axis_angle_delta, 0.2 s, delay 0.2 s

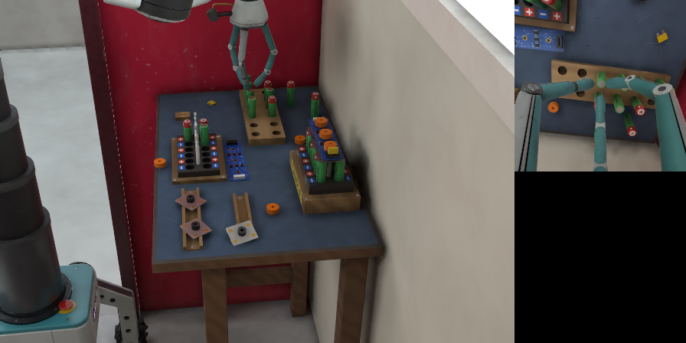R 566 118 110, -1 0 -100, 40 92 -1, 21, tips 0 -17 199, 15 9 200, -14 9 199. Camera 410 -1320 804, 10 83 -55, 99 -12 -1

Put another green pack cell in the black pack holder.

position: 0.6 0.3 -1.5; rotation: 0.23 -0.71 -0.66 0.9; gripper: 2.1; thumb: 0.0 0.0 0.0; index: 0.0 0.0 0.0; middle: 0.0 0.0 0.0
